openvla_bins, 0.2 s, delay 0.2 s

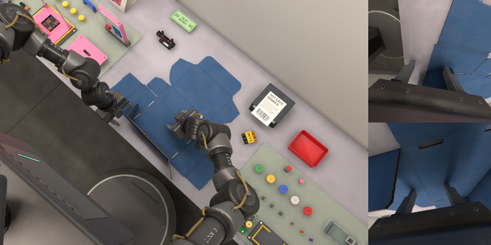R -28 -9 1250, -36 -15 92, -72 68 -17, 70. L -229 -26 1250, 27 32 91, 70 -71 5, 70. Base. Camera 1222, -1 -26 -97

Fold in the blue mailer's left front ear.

128 128 128 128 128 128 162 139 141 123 133 114 133 162 128 128 128
